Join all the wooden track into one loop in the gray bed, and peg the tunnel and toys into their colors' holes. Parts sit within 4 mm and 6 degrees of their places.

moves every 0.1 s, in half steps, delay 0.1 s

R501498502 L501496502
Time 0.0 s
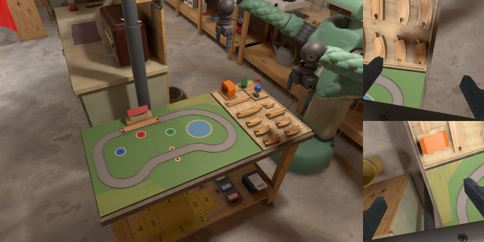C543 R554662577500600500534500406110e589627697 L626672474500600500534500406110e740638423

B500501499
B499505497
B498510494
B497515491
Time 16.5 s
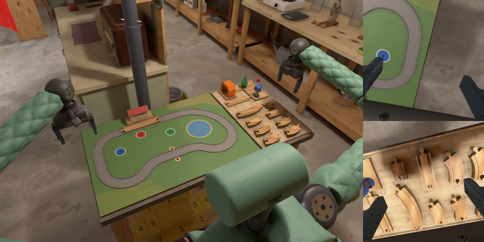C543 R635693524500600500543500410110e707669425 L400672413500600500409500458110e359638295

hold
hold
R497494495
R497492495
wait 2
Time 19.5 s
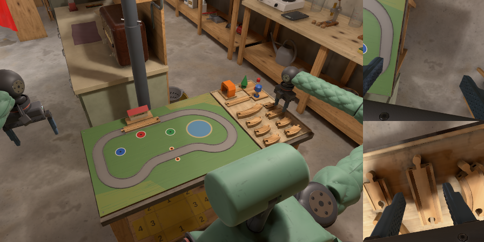C543 R635729522500600500543500410053e711677421 L375653396500600500410500457110e358644279

hold
hold
R501510498
R502522501
R502528499
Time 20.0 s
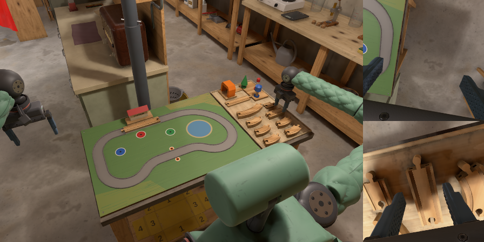C543 R635730522500600500543500410053e711677421 L375653395500600500410500457110e358644279

R501526498
R499516498
R499504498500500500471
hold
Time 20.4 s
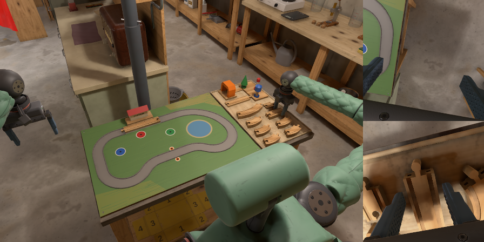C543 R635736523500600500543500410053e711678421 L375653395500600500410500457110e358644279

hold
hold
hold
R501490498
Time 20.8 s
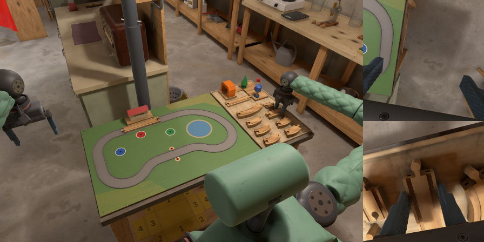C543 R635736522500600499543500410038e711678421 L375653395500600500410500457110e358644279

R499484498
R497468497502502501500
R492452498500506500500
R472440496500516500500e483478522
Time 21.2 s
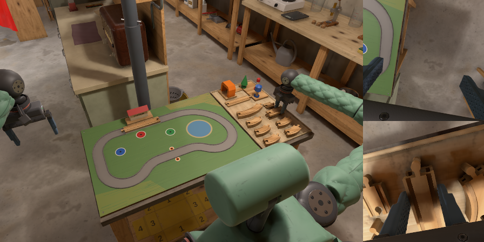C543 R635732522500600500542500409038e711678421 L375653396500600500410500457110e358644279

R447432495500528500500e473466536
R414430494500544500500e463458547
R390432491500558500500e448450562
R376436489500566500500
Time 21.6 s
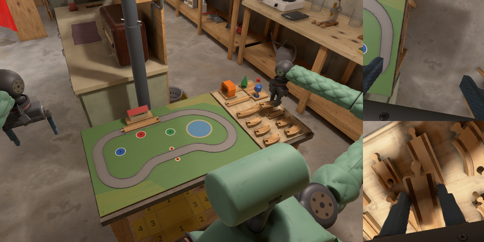C543 R621719522500600500518500402038e707672426 L375653395500600500410500457110e358644279

R368438488500572500500
R372458487500570500500e428448568
R368472488500572500500e421446569
R368486488499572502500e415454569
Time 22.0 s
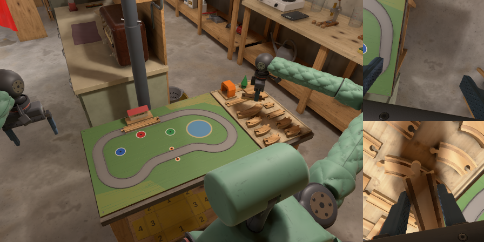C543 R594708520500600500467500406038e694661439 L374653396500600500410500457110e358644279

R370494489499572502500e412456566
R374498490499572502500e409458561
R370496489502574501500e398456562
R368496488500574500500e395462559
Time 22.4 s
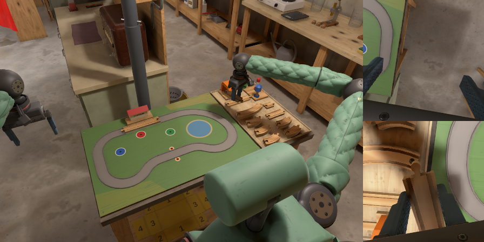C543 R566708518500600499423500436038e677651452 L374653395500600500410500457110e358644279

R372496489499572502500e392466554
R372498489499572502500e387468550
R370496489502572501500e382468547
R374496490502572501500e379470542
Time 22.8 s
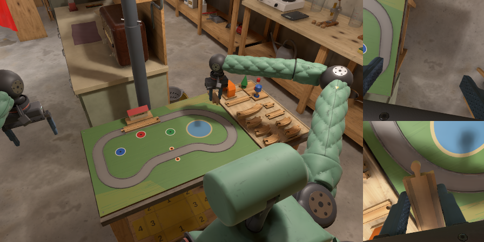C543 R538707517500600499401500484038e655643463 L374653395500600500410500457110e358644278

R374496490501572502500e375472536
R374496490499570502500e374476530
R374498490500570500500e367480526
R376504490502572501500e369486520
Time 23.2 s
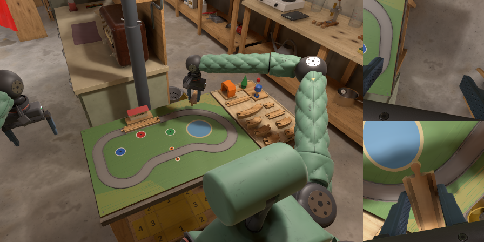C543 R509707515500600499407501536038e631636470 L374653395500600500410500457110e358644278

R376514490502572501500e364492516
R376526489501570502500e363502514
R386538491501564502500e370512510
R412548493501550502500
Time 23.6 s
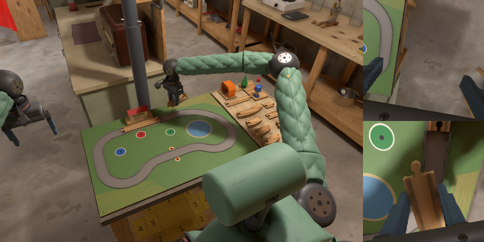C543 R482712513500600500437500578038e604632473 L374653395500600500410500457110e358643278

R439552495500536500500
R470554497500520500500
R490552499501508502500
R502544499501502502500e481528509
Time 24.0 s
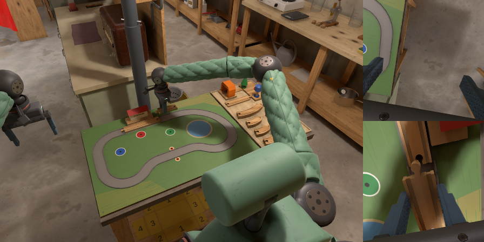C543 R470724512500600500457501590038e588636475 L374653395500600500410500457110e358643279

R502536499e477522506
R501524498
R502512499
hold
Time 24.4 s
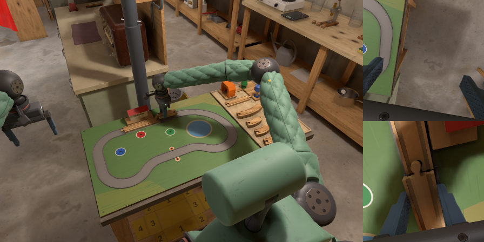C543 R470731512500600500457500590038e587639476 L374653395500600500410500457110e358644278

R504498501
hold
R502498499
hold
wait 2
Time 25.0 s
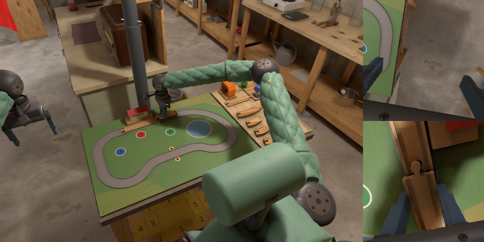C543 R470732512500600500457500590038e587640476 L374653395500600500410500457110e358643278

hold
R504496499
R506496502
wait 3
R503500497501500496500
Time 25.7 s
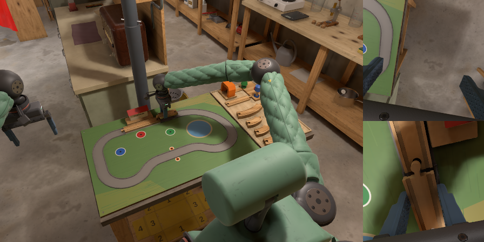C543 R471732513500600500457500590038e588640476 L374653395500600500410500457110e358643278

R504502495504500495500
R502502494504500493500
R502502494504500493500
R502506494
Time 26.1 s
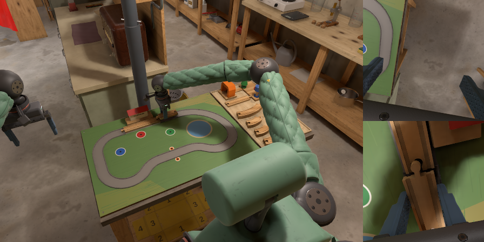C543 R471732512503600502457500590038e586639475 L374653395500600500410500457110e358643278

R503508497
R504512499
R502514499
R502516499
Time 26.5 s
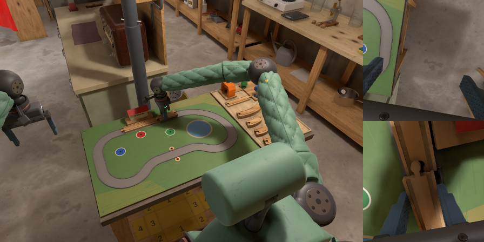C543 R471734512505600503457500590038e584639476 L374653395500600500410500457110e358643278

R501520498
R501520498
L502498501
hold
